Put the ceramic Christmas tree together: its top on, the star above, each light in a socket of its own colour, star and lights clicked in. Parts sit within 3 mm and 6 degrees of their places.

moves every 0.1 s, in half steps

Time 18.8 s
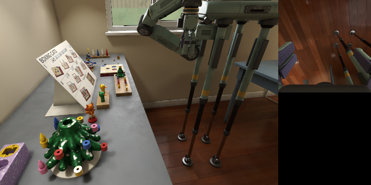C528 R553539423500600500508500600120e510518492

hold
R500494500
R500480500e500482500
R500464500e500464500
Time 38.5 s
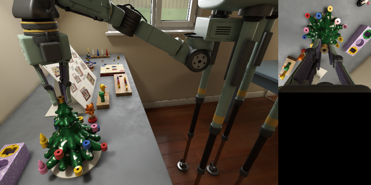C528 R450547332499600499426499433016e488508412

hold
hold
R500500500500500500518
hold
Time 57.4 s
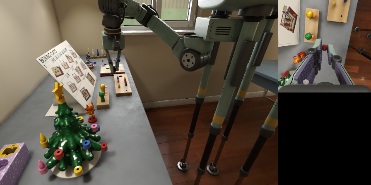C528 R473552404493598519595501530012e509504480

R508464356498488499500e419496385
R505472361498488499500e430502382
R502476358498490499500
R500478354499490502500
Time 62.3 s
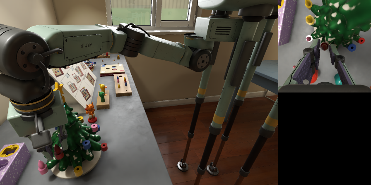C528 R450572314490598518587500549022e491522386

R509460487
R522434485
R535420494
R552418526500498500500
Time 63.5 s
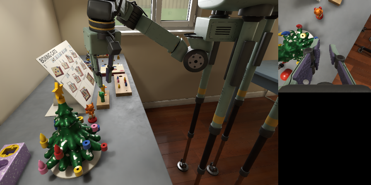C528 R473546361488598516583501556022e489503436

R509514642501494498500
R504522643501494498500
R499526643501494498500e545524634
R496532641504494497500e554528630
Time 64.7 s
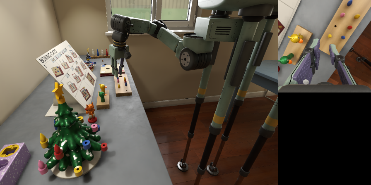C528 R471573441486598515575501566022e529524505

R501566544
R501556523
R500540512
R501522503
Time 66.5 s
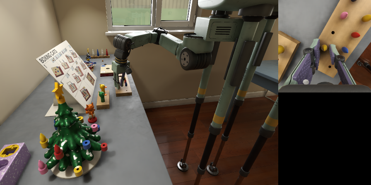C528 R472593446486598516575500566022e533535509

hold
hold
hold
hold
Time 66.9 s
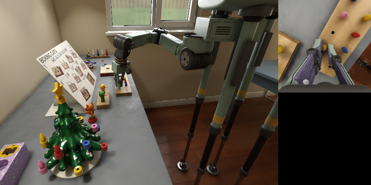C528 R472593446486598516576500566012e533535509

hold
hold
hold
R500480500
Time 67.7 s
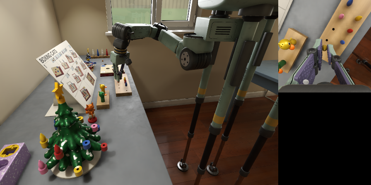C528 R472578442486598516576500566011e531528507

R500414411
R503424386501502498500
R505438378
R505450373500502500500
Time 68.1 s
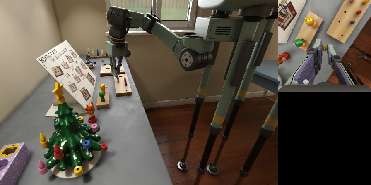C528 R473563418487598517576499565011e516515494

R507454367
R507464367497502501500
R505468366497502501500e433470388
R504476368498502499500e426498385
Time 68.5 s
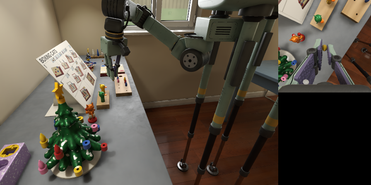C528 R474555391487598517577499564011e502505472

R504480363498502499500e432502374
R501486364e452492371
R500490366499502502500e468488371
R498496362499502502500
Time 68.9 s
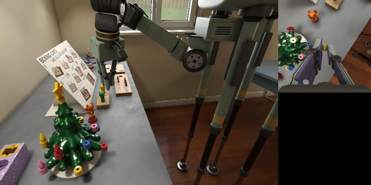C528 R474552365488598517578498562011e490504444

R492504364499502502500
R488512364
R483520363497502501500
R478532369
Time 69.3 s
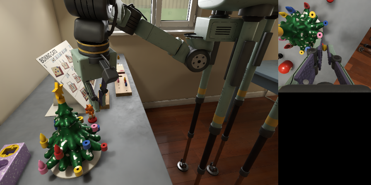C528 R472555333489598518579498561011e488506415

R471544377
R467560393498500504500
R464570412e517542411
R464570444e510536444
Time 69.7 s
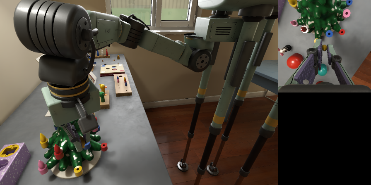C528 R466567312489598518580498560011e491515391

R466566470e500534470
R475556491
R481542501
R491522504
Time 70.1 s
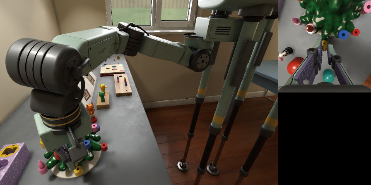C528 R462577310488598517579499561011e491521387

hold
hold
R499500502
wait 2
R499508502
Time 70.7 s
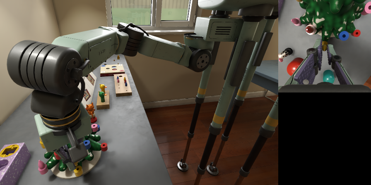C528 R462577310488598517579500561011e490521388

R499516502
R499520502
R500518500
R500516500
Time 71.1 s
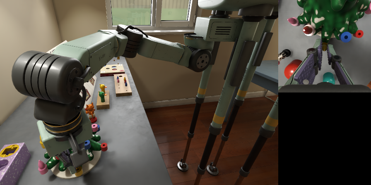C528 R461581310488598517579499561011e490523388

R500514500
hold
R500504500
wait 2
R500506500
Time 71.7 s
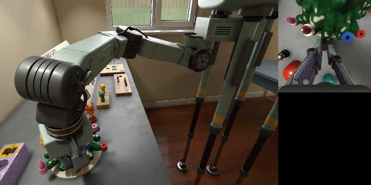C528 R462583310488598517579500561011e489524388

R500512500
R500516500
R500514500
R499514502
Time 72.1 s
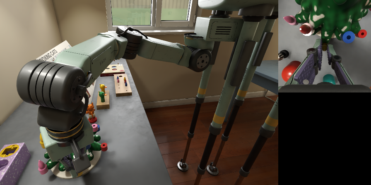C528 R462584310488598517579500561011e489524388

hold
R499506502
R499500502
R499498502
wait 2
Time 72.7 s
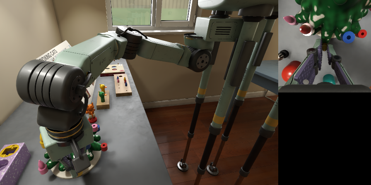C528 R462584310488598517579500561011e489524388

R499498502500500500510
hold
hold
hold
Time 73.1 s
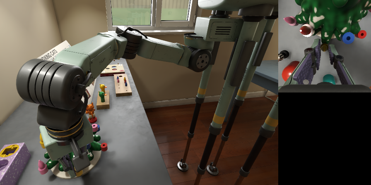C528 R461584311488598516579500561018e489524389

R501500498
hold
hold
hold
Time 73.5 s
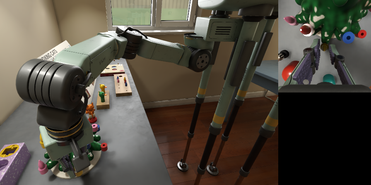C528 R461584310488598517579500561021e489524388

R506480494
R511456488
R519428490
R525414504
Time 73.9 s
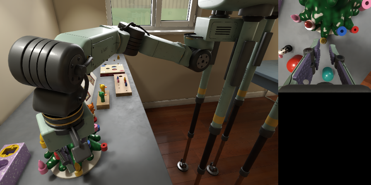C528 R464573309488598516579500561021e491521387

R531408540
R535412578
R532426613
R528444629501498498500
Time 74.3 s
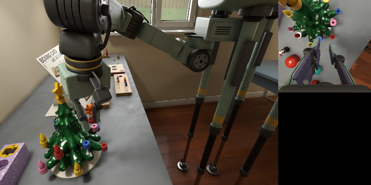C528 R471556326487598516579501561021e490509402

R525462639e484476637
R521472641e487496636
R517484644
R514490646501498498500
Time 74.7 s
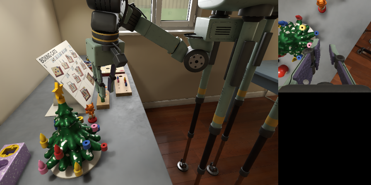C528 R475551355487598516579501562021e488505431

R515498647
R513506648504498497500
R510512644
R510516649e555522637
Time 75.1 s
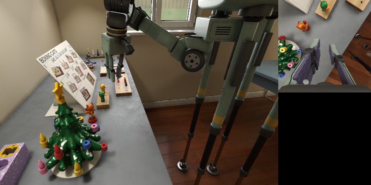C528 R478552385487598516577500563021e494507460

R509522651501498498500e568528638
R510526649
R508532641501498498500e585542619
R508538641e610524612
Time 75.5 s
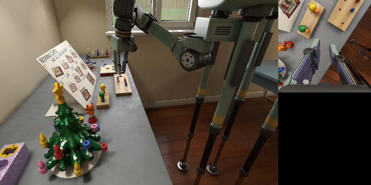C528 R480558415487598515576500565021e510514488

R508546641e622520598
R507552634503498499500e620532586
R504562625e619528570
R505566608e602530551
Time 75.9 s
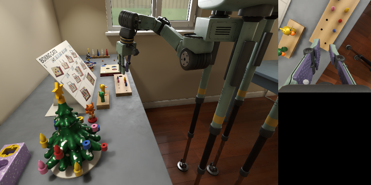C528 R481569443487598516576499565021e535520506

R505570583
R504566552
R501558528
R500542512
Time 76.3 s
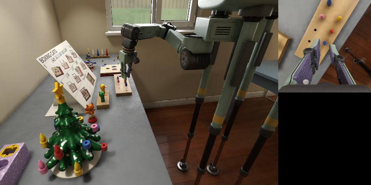C528 R482582453487598516576499565021e547528512

R501522503
R500508500
hold
hold
R500510500499500502500
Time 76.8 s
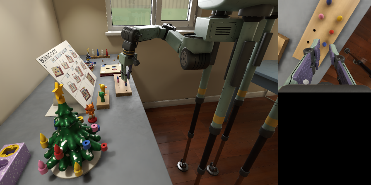C528 R482584453487598516576499565021e547529513

R500522500
R500532500
R498532499
R500530500
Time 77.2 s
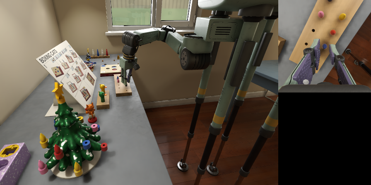C528 R481591453486598516576500565021e547532513

R500524500
R501514498
hold
R500500500
hold
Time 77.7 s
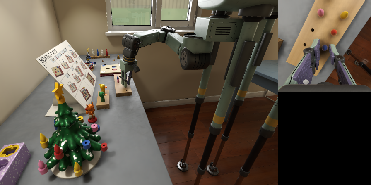C528 R482593453486598516576500565021e546534513

R500500500498500499479
R500500500
hold
hold
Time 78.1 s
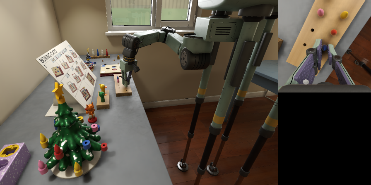C528 R482593453487598515576500565013e547534514

hold
hold
hold
hold
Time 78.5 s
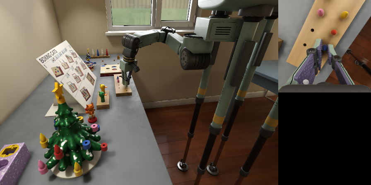C528 R482593453487598515576500565012e547534514

R500478500
R499454497
R499426486500498500500
R498410467
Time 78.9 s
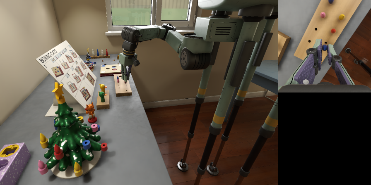C528 R481582451486598515575501566012e546530513

R497402435500496500500
R496404407500494500500
R496418386500492500500
R496428375500490500500
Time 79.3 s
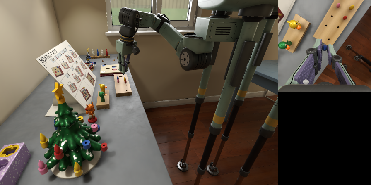C528 R481565434485598515573500568012e533516504

R497438368500488500500
R496446366498488499500e408448409
R497452364498488499500e397474401
R496458361498488499500e403480390
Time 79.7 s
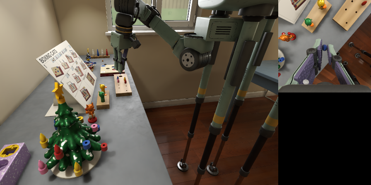C528 R480552403485598514566500575012e513505485

R495466358499488502500e406494380
R492472359499488502500e419496374
R492478357499488502500e435490369
R490484360499488502500e453488369
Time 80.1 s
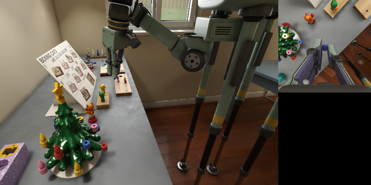C528 R479546373484598513560500580012e496503458

R487492356497488501500e449514363
R483504356497488501500e458524363
R477518358497488501500
R474528360499490502500
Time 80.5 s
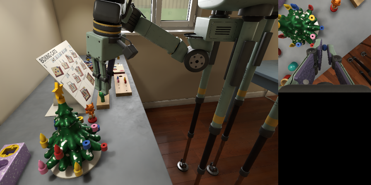C528 R476547347483598511554499584012e488505429

R470542376499492502500
R466556395
R463564425496496503500
R465566451
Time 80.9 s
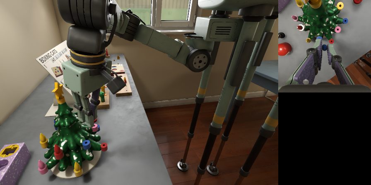C528 R470557325483598511550499586012e487512407

R471556482
R479544497
R489524503
R495508502
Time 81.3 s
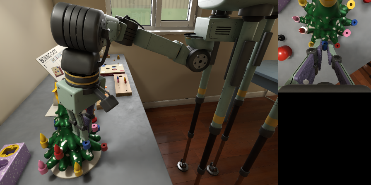C528 R466566322482598509550501587012e485516406

hold
hold
R499508502
R499516502
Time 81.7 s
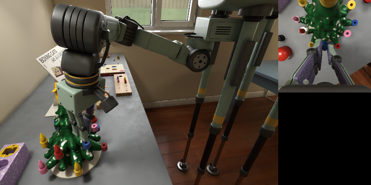C528 R465567322482598510550501587012e485517406

R499520502
R500518500
R500516500
R500514500
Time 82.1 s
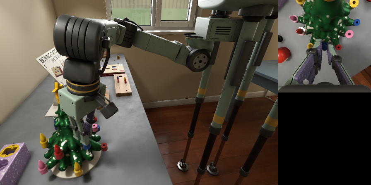C528 R465570322482598510550501587012e485518406

R500510500
hold
hold
hold
R500506500
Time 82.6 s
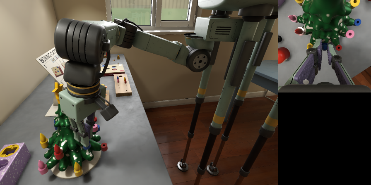C528 R465571322482598509550501587012e484519406

R500512500
R500514500
R500514500
hold
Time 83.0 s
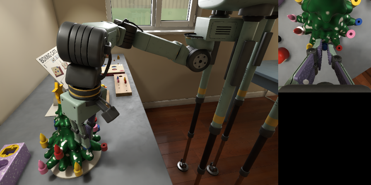C528 R466573322481598509550501587012e484519406

hold
R499504502
R499498502
hold
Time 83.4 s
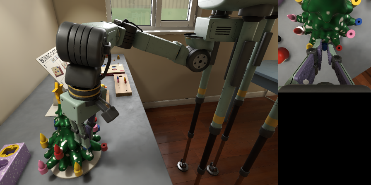C528 R465573322482598509550501587012e484519406

hold
R500496500500500500510
hold
hold
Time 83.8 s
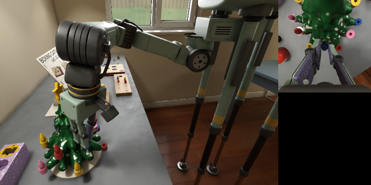C528 R465572322482598509550501587020e484519407

R500500500
hold
hold
R506480497
R515458494
